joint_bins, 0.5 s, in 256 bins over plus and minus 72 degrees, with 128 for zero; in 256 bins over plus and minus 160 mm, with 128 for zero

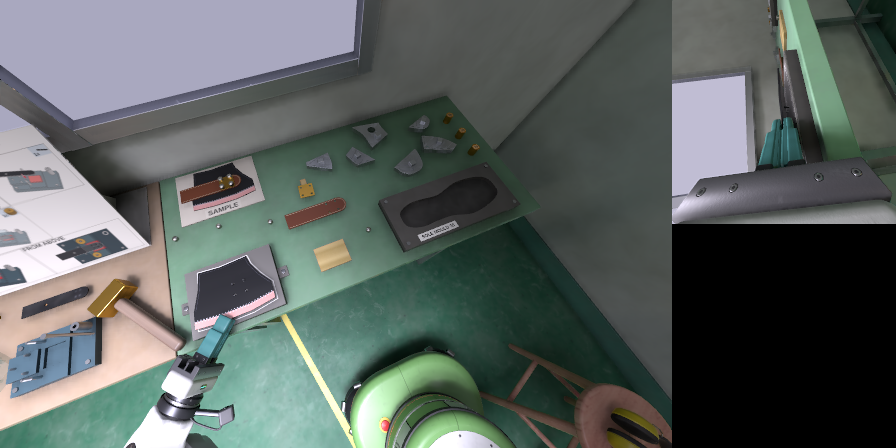R joints -108 48 95 38 -143 -97 31, 577 391 38, 73 -67 -9, -12 0 -99, 3. Torso joints 455. Base. Head -22 67. Camera 496 173 552, 36 -15 -92, -38 -93 0

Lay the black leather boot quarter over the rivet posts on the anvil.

126 129 129 131 131 131 122 0 128 128 128 128 128 128
